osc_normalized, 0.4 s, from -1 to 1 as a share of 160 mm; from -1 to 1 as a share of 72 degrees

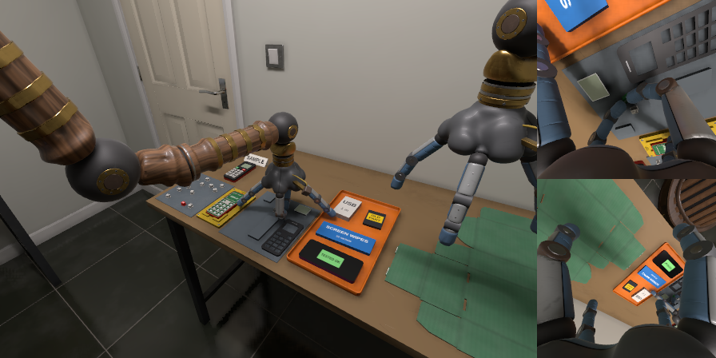R 623 -267 1045, 0 0 -100, 0 100 0, 195, tips 0 -110 179, 109 0 179, 0 109 179, -109 0 179. L 642 146 811, 0 0 -100, -91 -42 0, 8, tips 0 14 163, 146 0 158, 0 -14 163, -146 0 158. Base. Camera 105 -255 1358, 64 55 -53, 63 -78 -5

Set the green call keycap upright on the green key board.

[-0.002, -0.001, 0.001, 0.000, 0.000, 0.000, -1.00, 0.000, 0.000, 0.000, 0.000, 0.000, 0.000, 0.000, 0.000, 0.000, 0.000, 0.000, 0.000, 0.000, 0.000, 0.000, 0.000, 0.000, 0.000, 0.97, 0.000, -0.007, -0.004, -0.014, 0.000, 0.014, 0.000, 0.004, -0.009, 0.012, 0.000, 0.012, 0.000, 0.000, 0.000]
